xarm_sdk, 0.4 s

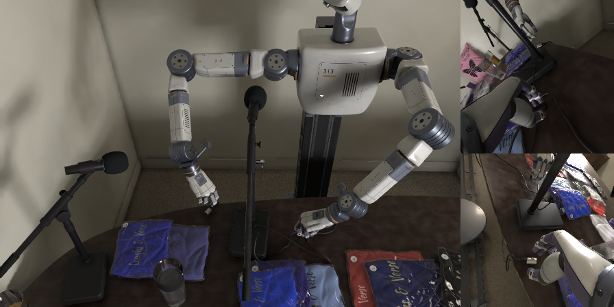R 353 -475 86, -21 -6 -98, 68 71 -19, 36, tips 15 21 124, 24 72 126, 6 73 126, -10 40 66, -21 39 59. L 483 -111 51, 0 -13 -99, 6 99 -13, 12, tips 15 -30 125, 24 -58 126, 7 -58 125, -10 -43 56, -22 -42 51. Camera 1324 -285 1189, -74 -7 -67, -6 100 -4
right.set_servo_cartesian([353.2, -475.1, 86.4, -169.1, -6.2, 135.1])
right.set_gripper_position(322)
right.move_thumb(15.0, 21.0, 124.4)
right.move_index(23.6, 72.1, 125.7)
right.move_middle(6.4, 72.6, 125.6)
right.move_ring(-9.7, 40.0, 66.4)
right.move_little(-21.2, 38.7, 59.4)
left.set_servo_cartesian([483.1, -111.4, 51.1, -172.7, 0.3, 176.7])
left.set_gripper_position(111)
left.move_thumb(15.2, -30.3, 124.6)
left.move_index(23.5, -57.5, 125.6)
left.move_middle(6.7, -58.1, 124.8)
left.move_ring(-10.1, -43.4, 55.6)
left.move_little(-22.0, -42.1, 50.8)

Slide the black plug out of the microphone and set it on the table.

right.set_servo_cartesian([355.6, -473.0, 65.3, -170.8, -4.3, 141.2])
right.set_gripper_position(321)
right.move_thumb(15.1, 20.9, 124.9)
right.move_ring(-9.8, 40.8, 65.8)
right.move_little(-21.0, 38.6, 59.3)
left.set_gripper_position(0)
left.move_thumb(18.2, -50.9, 117.8)
left.move_index(21.4, -44.6, 120.6)
left.move_middle(6.3, -52.7, 122.7)
left.move_ring(-10.2, -43.7, 55.4)
left.move_little(-21.6, -42.1, 50.7)
